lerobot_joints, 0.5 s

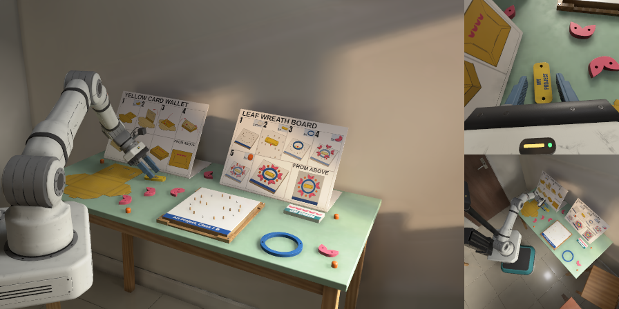R joints -71 65 67 132 -67 126, 417 566 808, 61 -34 -72, -48 -88 1, 50. Torso joints 482. Camera 175 -1041 1488, 31 89 -35, 95 -31 4
{"j1.pos": -70.9, "j2.pos": 64.9, "j3.pos": 66.9, "j4.pos": 132.2, "j5.pos": -67.3, "j6.pos": 126.5, "grip.pos": 46, "t1.pos": 481.8}

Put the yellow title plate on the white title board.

{"j1.pos": -71.0, "j2.pos": 65.9, "j3.pos": 66.5, "j4.pos": 131.9, "j5.pos": -66.8, "j6.pos": 127.0, "grip.pos": 46, "t1.pos": 481.8}
